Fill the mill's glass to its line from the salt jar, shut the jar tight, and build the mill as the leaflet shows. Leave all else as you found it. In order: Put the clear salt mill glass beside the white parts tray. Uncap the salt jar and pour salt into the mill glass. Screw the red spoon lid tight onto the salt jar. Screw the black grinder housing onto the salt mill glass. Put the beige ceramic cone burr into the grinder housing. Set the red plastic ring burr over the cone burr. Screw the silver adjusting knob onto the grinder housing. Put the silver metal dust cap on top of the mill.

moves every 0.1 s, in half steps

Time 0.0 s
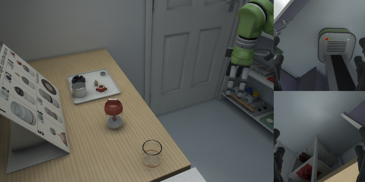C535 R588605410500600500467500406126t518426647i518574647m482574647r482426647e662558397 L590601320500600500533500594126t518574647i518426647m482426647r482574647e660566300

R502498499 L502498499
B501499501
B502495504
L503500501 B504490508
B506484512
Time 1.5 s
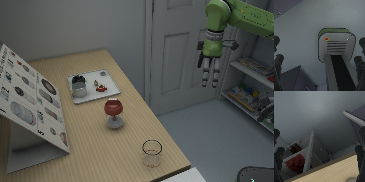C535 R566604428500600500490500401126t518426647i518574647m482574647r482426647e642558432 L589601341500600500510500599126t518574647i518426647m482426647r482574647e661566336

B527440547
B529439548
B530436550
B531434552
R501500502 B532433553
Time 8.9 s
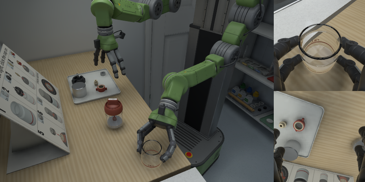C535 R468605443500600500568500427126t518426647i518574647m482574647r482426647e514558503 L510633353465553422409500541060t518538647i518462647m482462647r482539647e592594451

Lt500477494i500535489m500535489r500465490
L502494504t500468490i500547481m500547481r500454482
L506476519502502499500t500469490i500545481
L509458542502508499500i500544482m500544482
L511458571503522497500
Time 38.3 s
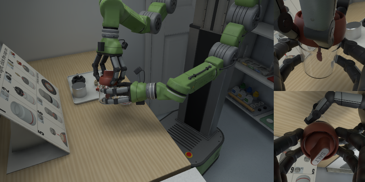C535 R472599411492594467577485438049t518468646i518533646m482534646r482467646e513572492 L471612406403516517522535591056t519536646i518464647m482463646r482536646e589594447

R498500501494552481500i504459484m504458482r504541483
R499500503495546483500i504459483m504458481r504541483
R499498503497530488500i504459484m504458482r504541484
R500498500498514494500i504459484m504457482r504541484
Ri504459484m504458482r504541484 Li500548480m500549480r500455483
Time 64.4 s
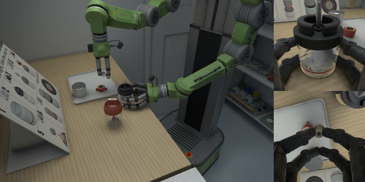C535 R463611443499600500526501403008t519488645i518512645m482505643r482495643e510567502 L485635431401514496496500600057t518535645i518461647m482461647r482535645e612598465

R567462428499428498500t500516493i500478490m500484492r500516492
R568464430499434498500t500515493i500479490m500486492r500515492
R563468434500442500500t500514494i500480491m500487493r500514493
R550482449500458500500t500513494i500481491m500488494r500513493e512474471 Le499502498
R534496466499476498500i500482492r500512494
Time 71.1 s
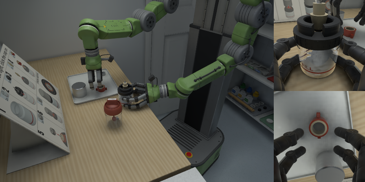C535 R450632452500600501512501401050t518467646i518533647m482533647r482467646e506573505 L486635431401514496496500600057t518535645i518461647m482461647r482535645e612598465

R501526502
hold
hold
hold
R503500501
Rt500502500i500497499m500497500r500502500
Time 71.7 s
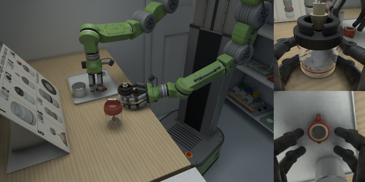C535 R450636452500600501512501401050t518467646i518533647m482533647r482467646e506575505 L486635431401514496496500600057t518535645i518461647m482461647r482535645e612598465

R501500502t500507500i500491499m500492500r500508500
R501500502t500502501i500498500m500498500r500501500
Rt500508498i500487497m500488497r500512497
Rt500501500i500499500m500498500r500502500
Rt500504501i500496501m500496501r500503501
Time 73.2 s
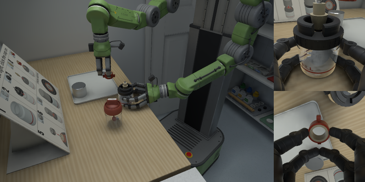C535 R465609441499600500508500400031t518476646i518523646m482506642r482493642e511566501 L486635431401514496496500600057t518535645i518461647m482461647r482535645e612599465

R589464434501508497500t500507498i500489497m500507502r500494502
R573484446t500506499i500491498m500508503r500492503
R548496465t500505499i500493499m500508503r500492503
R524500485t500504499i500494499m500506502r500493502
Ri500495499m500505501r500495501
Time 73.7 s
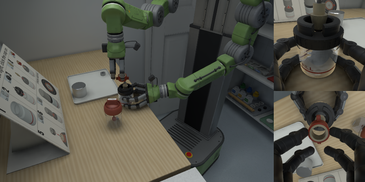C535 R479607431500600501505501400033t518475647i518524647m482516645r482482645e515564495 L486635431401514496496500600057t518535645i518461647m482461647r482535645e612599465

R501500502t500503499i500495499m500504501r500496501
R501500502i500496499
R503500501t500505499i500493498m500499500r500501500
R509506501498502501500t500507498i500491497m500496498r500504498
R514514498i500490497m500495498r500505498
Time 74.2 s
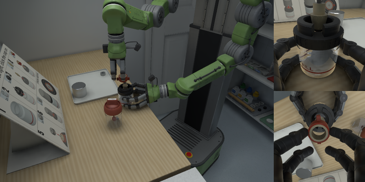C535 R480608431500600500504500400032t518475647i518523647m482516645r482482645e516565495 L486635431401514496496500600057t518535645i518461647m482461647r482535645e612598465

R513516499i500491498m500497499r500503499
R506514500499500498500
R503522501
R501528502m500501501r500499501
R502528504t500505499i500492498
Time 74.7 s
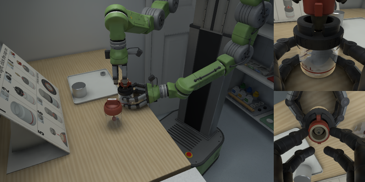C535 R481614430501600500504500400032t518476647i518524647m482515645r482484645e517569496 L486635431401514496496500600057t518535645i518461647m482461647r482535645e612599465

R501522502i500493498m500502501r500498501
R501518502498500501500t500504499m500502500
R501516502i500494499r500498501
R501510502t500503499i500495499m500503500r500497500
hold
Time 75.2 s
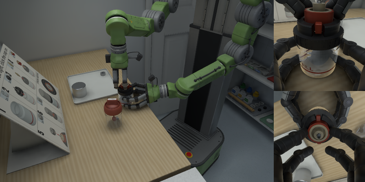C535 R481618430500600499504499400033t518475647i518523647m482518645r482481646e517572497 L486635431401514496496500600057t518535645i518461647m482461647r482535645e612598465

Rt500505499i500494499m500500501r500500499
Rt500508498i500490498m500495499r500505499
Rm500494498
Rt500502499i500497499m500499499r500501500
Rt500499500i500501500m500504501r500496501
R501500502t500498500i500502500m500506501r500494501
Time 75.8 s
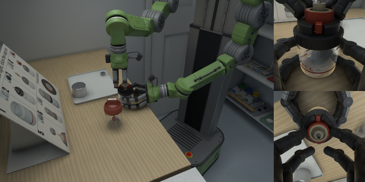C535 R481618430500600499504499400034t518474647i518524646m482516645r482483645e517572497 L486635431401514496496500600057t518535645i518461647m482461647r482535645e612599465

Rt500498500i500503500m500506501r500494500
Rt500498500i500503500m500505500r500495500
Rt500496500i500505500m500505500r500495500
Rt500498500i500506500
hold
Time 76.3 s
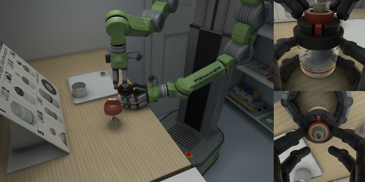C535 R481618430500600499504499400042t518470647i518528646m482524645r482475645e517572497 L486635431401514496496500600057t518535645i518461647m482461647r482535645e612599465

Rm500503501r500498501
Rt500501500i500500501m500504501r500497501
hold
hold
Rm500502500
R501494502i500499499r500499500
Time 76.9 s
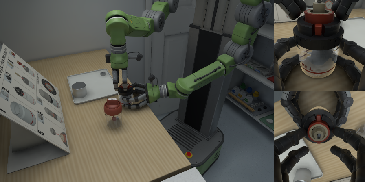C535 R481618430500600499504499400043t518471647i518530647m482528646r482472646e517572497 L486635431401514496496500600057t518535645i518461647m482461647r482535645e612599465

R501472502
R502450504
R495448513500498500500
R485460530502494499500
R466478558503482501500e496480532 Le500502500
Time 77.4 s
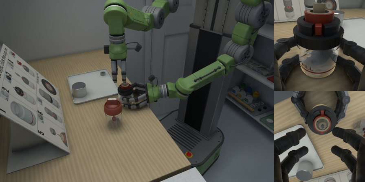C535 R479608433500600499506499400042t518471647i518529646m482529646r482471646e516567498 L486635431401514496496500600057t518535645i518461647m482461647r482535645e612599465

R452494583501472502500e498490551
R443504598500464500500e500494556 Le497500499
R442510600502458499500
R442522600503456501500
R445530597503456501500
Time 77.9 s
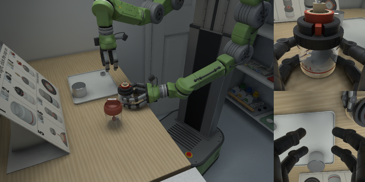C535 R465609457500600499538499408042t518471647i518529646m482529646r482471646e516566512 L486635431401514496496500600057t518535645i518461647m482461647r482535645e612599465

R446540594503458501500
R446544592503460501500
R450546586503466501500
R454546580501470502500
R464536565501478502500
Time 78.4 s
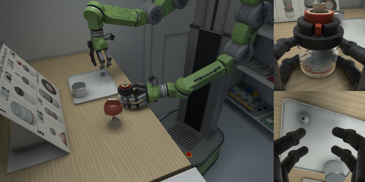C535 R451621481500600500567500426042t518471647i518529646m482529646r482471646e516569521 L486635431401514496496500600057t518535645i518461647m482461647r482535645e612599465

R474522546501486502500
R489510524
R497502508
hold
hold
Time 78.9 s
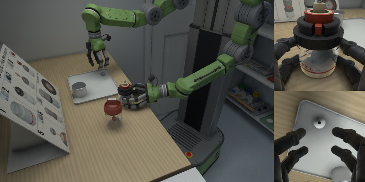C535 R448624487500600500571500430042t518471647i518529646m482529646r482471646e515570522 L486635431401514496496500600057t518535645i518461647m482461647r482535645e612599465

R503518501
R503540501
R503552501
R502550499
R503540501e503510501
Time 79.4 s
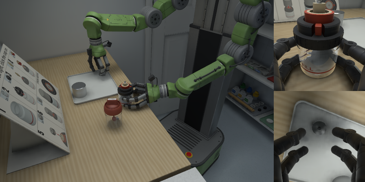C535 R448634487500600500571500430042t518471647i518529646m482529646r482471646e516575522 L485635431401514496496500600057t518535645i518461647m482461647r482535645e612599465

R503526501
R503512501
hold
hold
hold
Rt500507499i500495500m500495500r500505500
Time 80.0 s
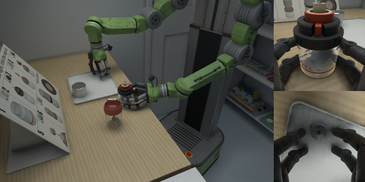C535 R448638487500600500571500430042t518471647i518529646m482529646r482471646e516575523 L486635431401514496496500600057t518535645i518461647m482461647r482535645e612598465

R500500500t500512499i500490500m500489500r500511500
Rt500513499i500489500m500489500r500512500
Rt500505500i500490500m500490500r500506500
Rt500499500i500501500m500495500r500505500
Rt500505498i500492497m500494498r500507498
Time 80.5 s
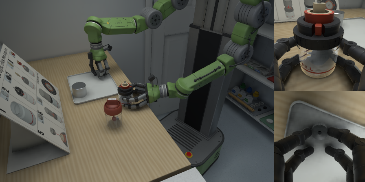C535 R448638487500600500571500430024t518480647i518521647m482516646r482482647e516575522 L486635431401514496496500600057t518535645i518461647m482461647r482535645e612598465

Rt500518493i500478491m500481491r500522491
Rt500527487i500465482m500469482r500532481
Rt500527487i500463481m500473484r500528483
Rt500524488i500464482m500479488r500521488
Rt500522490i500467484m500482491r500518490
Rt500521491i500469486m500484492r500516492
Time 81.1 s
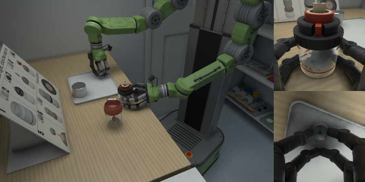C535 R448638487500600500571500430020t518484646i518520646m482506642r482495642e516575522 L486635431401514496496500600057t518535645i518461647m482461647r482535645e612598465

Rt500520491i500470486m500485492r500515492
Rt500519492i500472488m500486493r500514493
R502484499500498500500t500518493i500473489m500487494r500513494
R506456498500492500500t500517493i500474489m500488495r500512494
R514440487500472500500i500475490m500489495r500511494
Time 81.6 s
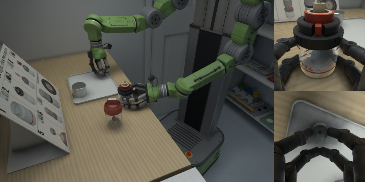C535 R448634486500600500573500432020t518483646i518520646m482506642r482495642e516574523 L485635431401514496496500600057t518535645i518461647m482461647r482535645e612598465

R526444474502444499500t500516493i500477490m500491495r500510495
R533456464502424499500t500515494i500478492m500492496r500508496
R535466459500418500500t500514494i500479492m500493496
R536474461499416498500t500514495m500493497r500507497
R535478464501416497500t500513495i500480493e507496491
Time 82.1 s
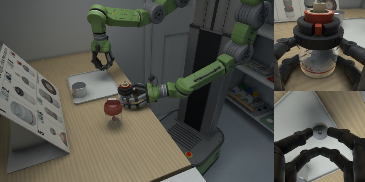C535 R456623477499600500599501490021t518483646i518520646m482506642r482495642e519568521 L486635431401514496496500600057t518535645i518461647m482461647r482535645e612598465

R531482465502416499500m500493497e505502491
R531484465500416500500e505502491
R531484465499416498500i500481493m500494498r500506497e505496491
R532484467499416498500t500513495m500495498r500505497e505496491
R530484468500416500500r500505498e504496490
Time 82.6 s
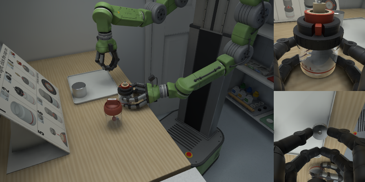C535 R464618468500600501578500562021t518483647i518520646m482507643r482495643e521568519 L485635431401514496496500600057t518535645i518461647m482461647r482535645e612599465

R528486469500416500500t500512496i500482494e504498490
R528484469499416498500e502496488
R528484469499416498500e502496488
R529484466500416500500i500483494m500496498r500504498e503496488
R529484466500416500500t500511496i500484495m500497499r500503499e503496486
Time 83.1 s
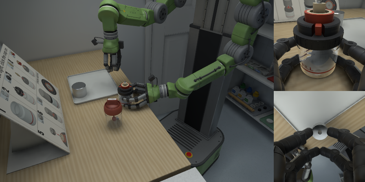C535 R471615459499600501513499599021t518483647i518520647m482507643r482494643e521567516 L485635431401514496496500600057t518535645i518461647m482461647r482535645e612599465

R532484467500416500500t500510496i500485495m500498499r500502499e503494486
R532484467499416498500i500486495m500499499r500501499e503494486
R533482464499416498500t500509496e501492482
R534482462500416500500i500487496m500499500e500492480
R535482459500418500500t500510496i500485495m500497499r500503499e501490478
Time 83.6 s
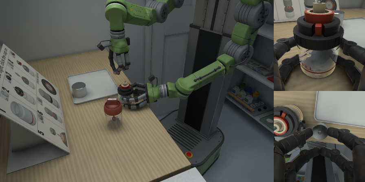C535 R479610450499600501440499580021t518483647i518520647m482507643r482494643e522565511 L485635431401514496496500600057t518535645i518461647m482461647r482535645e612598465

R538482456499418498500t500513495i500482493m500494498r500506498
R539486458499428498500i500480493m500493497r500507497
R533496464500444500500
R521502478500466500500i500481493m500494497r500506497
R510502492
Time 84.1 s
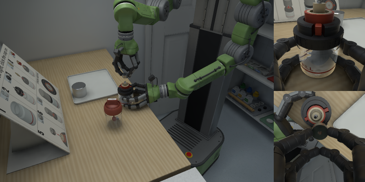C535 R487608440499600501406499535021t518483647i518520647m482506643r482494643e523561506 L486635431401514496496500600057t518535645i518461647m482461647r482535645e612598465

R504500498497498499500i500482494m500495498r500505498
hold
hold
R496500491499490498500t500512496i500483494m500496498r500504498
R491502480499482498500
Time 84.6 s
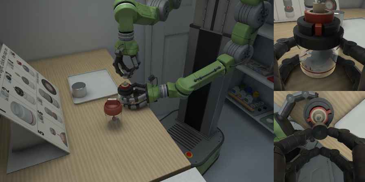C535 R488609439500600500405500531021t518483647i518520647m482507643r482494643e522561505 L486635431401514496496500600057t518535645i518461647m482461647r482535645e612598465

R491506480497484499500t500511496
R495508487497490499500i500484495m500497499r500503499
R498508496t500510496i500485495m500498499r500502499
R500510500
R503510501i500486495m500499499r500502499
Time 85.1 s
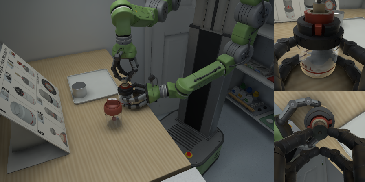C535 R486611435501600499403501523021t518483647i518520647m482507643r482494643e521562503 L486635431401514496496500600057t518535645i518461647m482461647r482535645e612598465

R503508501t500509496
R501506502t500510496i500485495m500498499
hold
Rt500513495i500482493m500494498r500506497
Rt500514495i500481493m500493497r500507497
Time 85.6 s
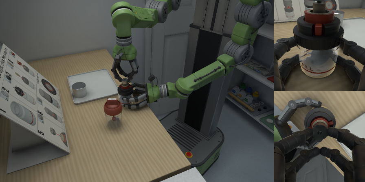C535 R486612435501600499403501523021t518483647i518520647m482507643r482494643e521563503 L486635431401514496496500600057t518535645i518461647m482461647r482535645e612598465

hold
R501500502500508500500r500506497
R506500500500546500500
R514500496500586500500t500513495i500483494m500495498r500505498
R514500492502608499500
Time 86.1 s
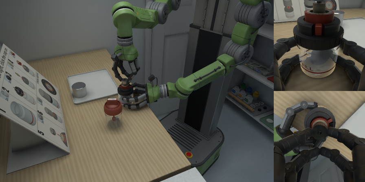C535 R488612434501600499415501552021t518483647i518519647m482507643r482495643e522564503 L485635431401514496496500600057t518535645i518461647m482461647r482535645e612598465

R513500490502612499500
R510500487500614500500t500512495i500484494m500496498r500504498
R507500486500614500500
R503500486499612498500
R500500485499612498500t500513495
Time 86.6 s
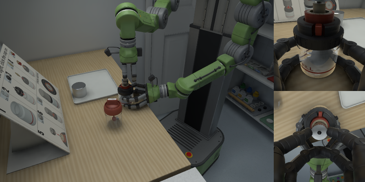C535 R490612431500600499501501600021t518482647i518519646m482507643r482494643e521569499 L486635431401514496496500600057t518535645i518461647m482461647r482535645e612598465

R496500486502612499500t500514494i500483493m500494497r500506497
R495500487502614499500i500482493
R491500489500614500500m500493497
R488500492500612500500t501515494i500481493m500492497r500508496
R485500495499612498500t501517494i500479492m500491496r500509496
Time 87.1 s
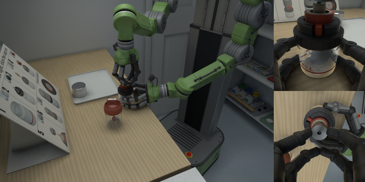C535 R487612427499600500586501550021t518482646i518519646m482506642r482495643e519573494 L486635431401514496496500600057t518535645i518461647m482461647r482535645e612598465

R484500498499612498500e488504488
R483500501500614500500e490498491
R484500504500614500500t500515493i500480492m500492496r500508496e491496495
R486500508499612498500t500514494i500481493m500494497r500506497e493500499
R488500512499612498500t500513495i500483494m500495498r500505498e492500501
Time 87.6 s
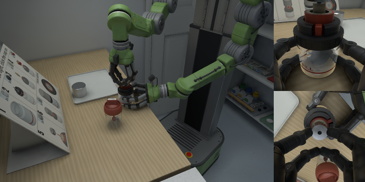C535 R483612427500600500588500452021t519483646i518519646m482506643r482495643e516573492 L486635431401514496496500600057t518535645i518461647m482461647r482535645e612598465

R490500513500614500500e496496506 Le497502499
R494500516502612499500i500482493r500506497e499496507
R496500517500612500500e499500509
R497500519500612500500e502498514 Le497502499
R501500519499612498500e504498514
